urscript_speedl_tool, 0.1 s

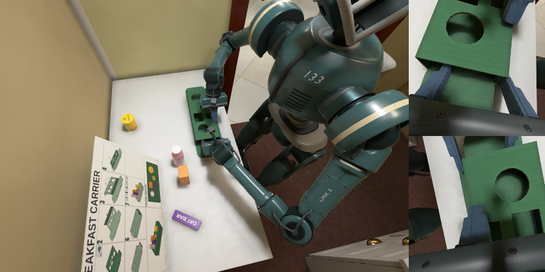R 55 724 513, 7 92 -39, -98 -1 -20, 0. L 45 762 418, -14 73 67, 98 0 20, 76. Base. Camera 791, 1 86 50, 100 -1 0

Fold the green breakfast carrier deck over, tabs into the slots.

speedl(in_tool([0.007, 0.000, -0.017, 0.00, 0.00, 0.00]), a=5) # right
rq_move(255) # right
speedl(in_tool([-0.001, 0.001, -0.094, 0.00, 0.00, 0.00]), a=5) # left
rq_move(79) # left
set_base([0.000, 0.000, 0.00])
